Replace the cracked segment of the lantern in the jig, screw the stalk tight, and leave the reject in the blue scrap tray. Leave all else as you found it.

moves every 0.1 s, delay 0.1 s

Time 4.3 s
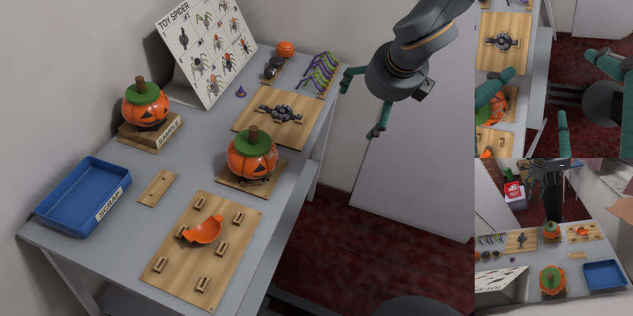C546 R573633419505588547591477534128e597516383

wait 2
R500499500e503501500
Re506502500
Re508504500
Re509505500
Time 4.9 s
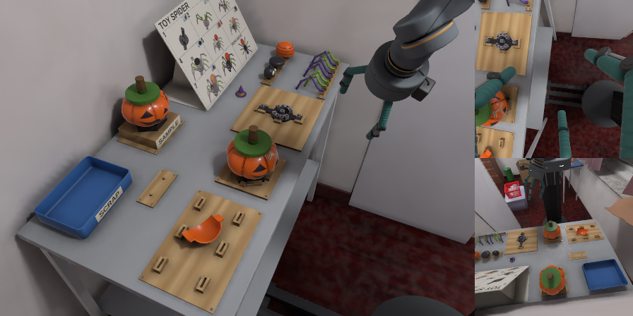C546 R573633419505588547591477534128e599517383

R499499501e509505500
Re507505500
Re505504500
Re504504500
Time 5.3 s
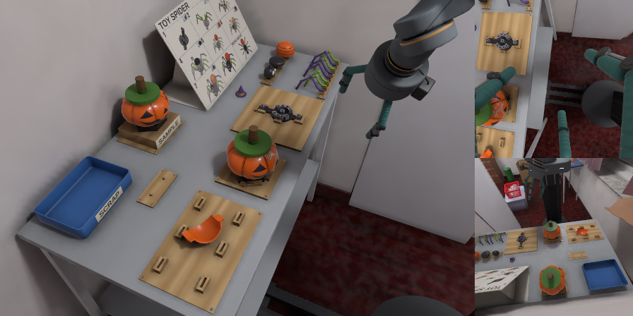C546 R573633419505588547591477534128e602519383

Re504504500
Re504504500
Re504503500
Re503503500
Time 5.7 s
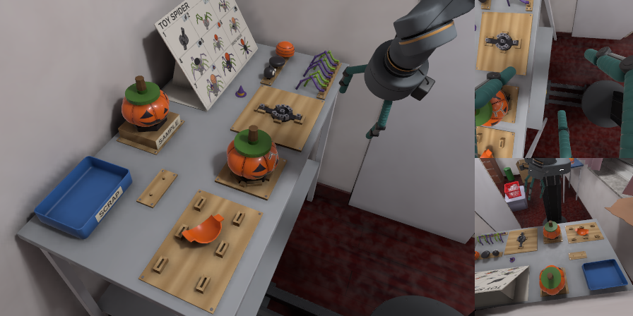C546 R573633419505588547591477534128e605520383

Re503503500
Re503503500
Re503503500
Re503503500
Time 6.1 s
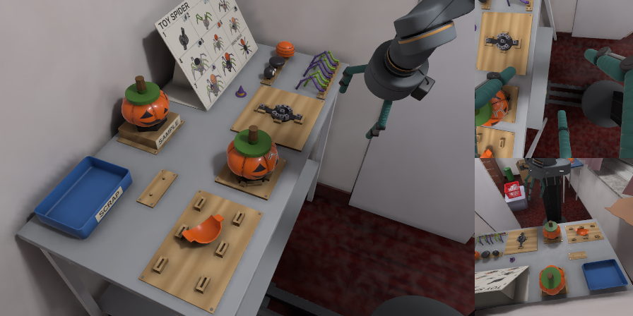C546 R573633419505588547591477534128e606522383

Re503503500
Re503503500
Re503503500
Re503503500
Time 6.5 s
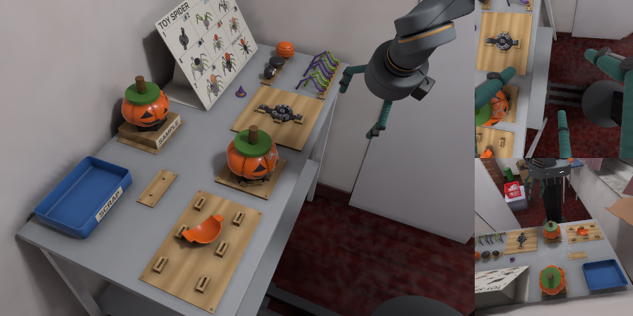C546 R573633419505588547591477534128e608523383

Re503503500
Re503503500
R500501500e502503500
Re502503500
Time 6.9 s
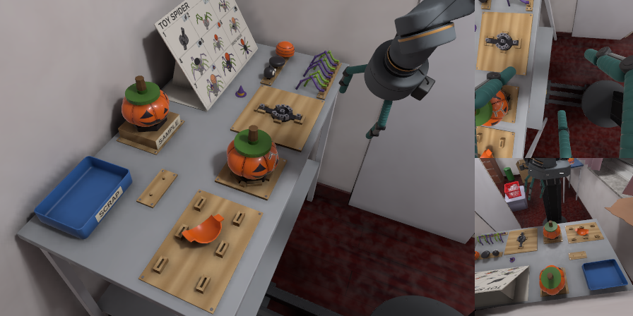C546 R573633419505588547591477534128e609524383

Re503503499
Re507507499
hold
hold
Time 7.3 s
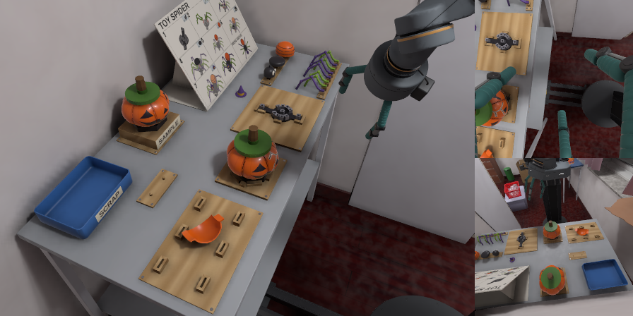C546 R573633419505588547591477534128e611526383

hold
hold
hold
hold
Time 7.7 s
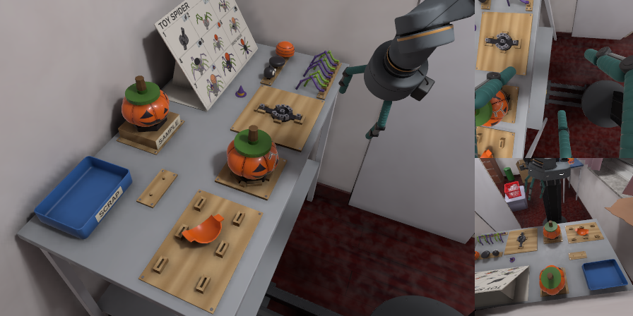C546 R573633419505588547591477534128e611526383

hold
hold
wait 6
B503500500
B513500500
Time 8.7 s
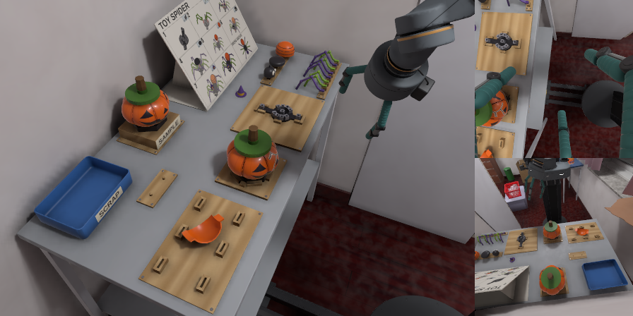C546 R573633419505588547591477534128e611526383

B528500500
B542500500
B552500500
B556500500
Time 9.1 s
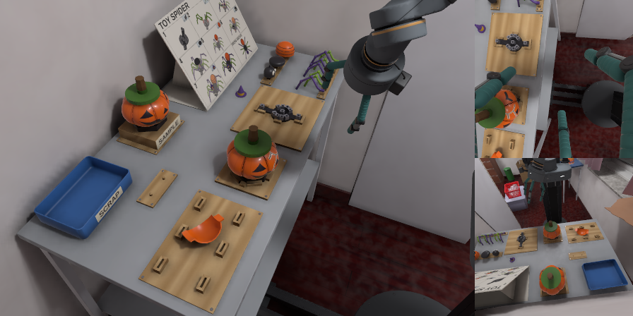C546 R561633425504588547591477534128e602526387

B553500500
B546500500
B535500500
B520500500
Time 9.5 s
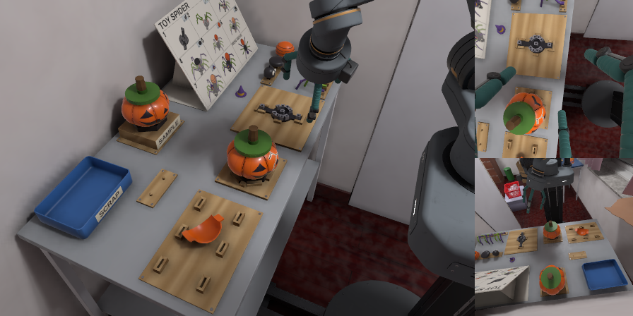C546 R540633434505588546591477534128e580526397

hold
hold
hold
hold
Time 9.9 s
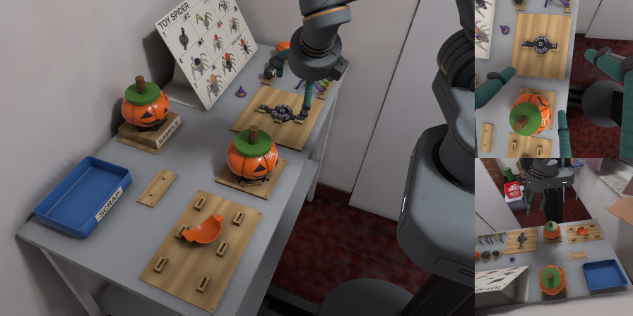C546 R538633435505588547591477534128e575526399

hold
hold
hold
R499500499499507503500
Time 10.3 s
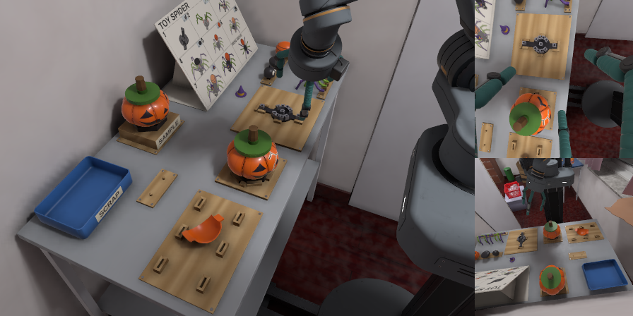C546 R538633435505588547591477534128e576526399

R496501498498515507491
R493502497498526512500
R492502496497536516484
R491502495496540519500
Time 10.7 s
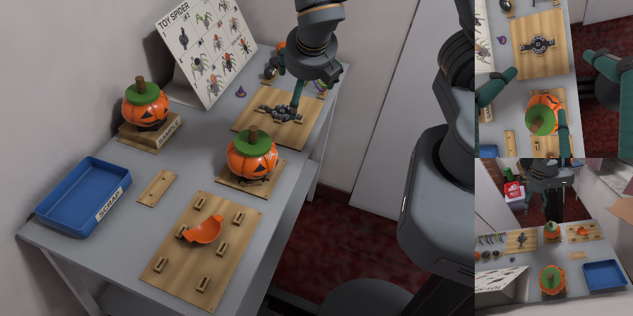C546 R535634434506590543599491505120e575527400

R490502494496541520489
R489501494495542519500
R489501494495543518490
R489502495495543517500
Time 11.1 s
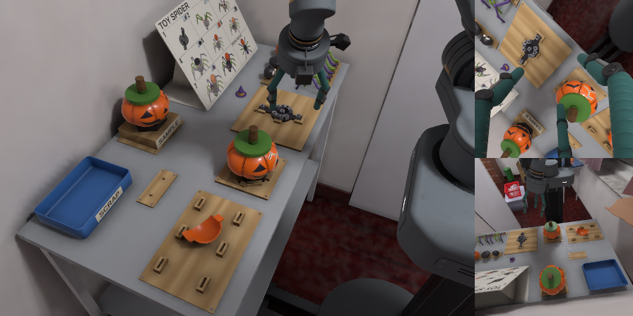C546 R531634432503594533581517444104e574528401

R489502494495543516490e502506502
R490501494494544515500
R491501494494544515490
R490501495494544513500
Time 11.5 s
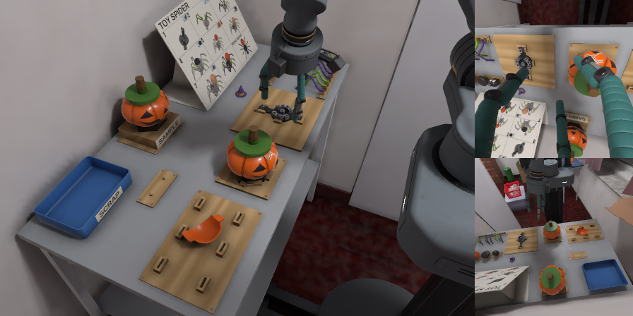C546 R527635429500597525522524405091e574530403

R489501495493544512490
R489501495493544512500
R490501495493544511490
R490500494493545510500
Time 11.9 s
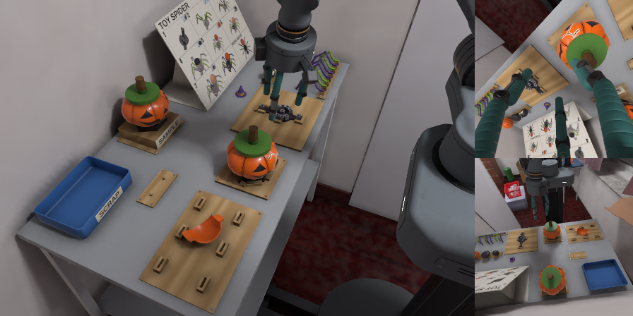C546 R522636427496599516453512412078e574532404

R489500494494546509491
R489500494494546508500e499506500
R489500495494546507493e499507500
R490500495494546506500e498506500
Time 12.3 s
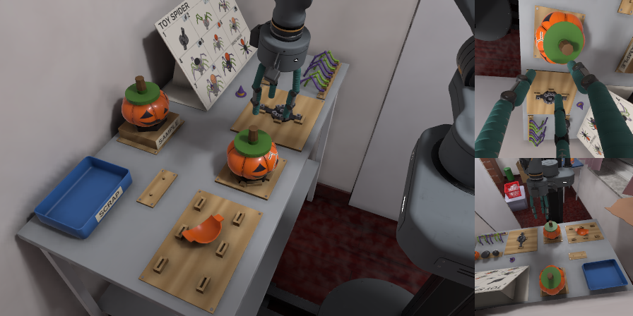C546 R517636424493599511407497464065e573533405

R490501495494546506495
R490502495495547505500
R489502495495547503500
R489502494495547502500
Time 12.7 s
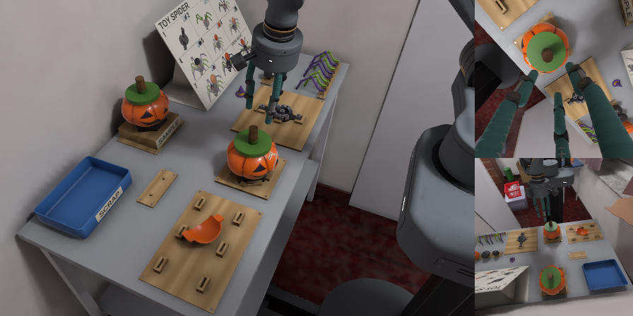C546 R513636422492599508407489535058e571536405

R490504495495547501500
R490504495496547500500
R491505495496547499497e485512501
R490505495496546499497e485514502
